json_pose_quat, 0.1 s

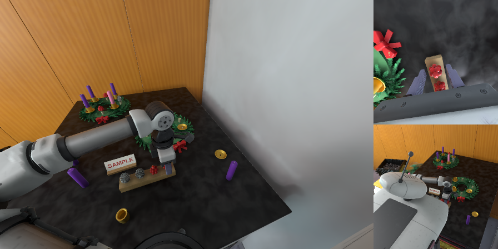R 548 -46 52, 0 0 -100, -100 -3 0, 50. Base. Head -18 38. Camera 252 -27 470, 75 -25 -62, -31 -95 0
{"arm": {"position": [0.548, -0.046, 0.052], "rotation": [0.001, -0.718, 0.696, 0.001], "gripper": 0.050}, "base": [0.000, 0.000, 0.000], "head": [-0.318, 0.665]}

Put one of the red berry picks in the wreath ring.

{"arm": {"gripper": 0.044}}
